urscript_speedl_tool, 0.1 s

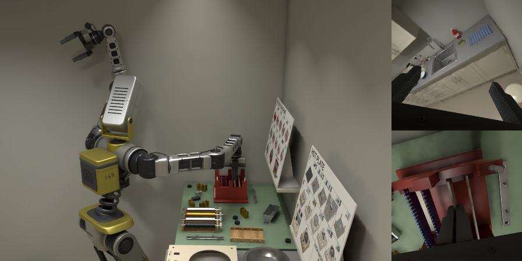R 194 856 1960, -1 100 1, 100 1 -4, 2. L -602 182 1932, -89 42 -20, 21 75 63, 110. Base. Camera 1806, 0 29 96, 100 1 0

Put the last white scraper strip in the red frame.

speedl(in_tool([0.000, 0.000, 0.022, 0.00, 0.00, 0.00]), a=5) # right
rq_move(255) # right
speedl(in_tool([0.000, 0.000, 0.000, 0.00, 0.00, 0.00]), a=5) # left
rq_move(0) # left
set_base([0.000, 0.000, 0.00])
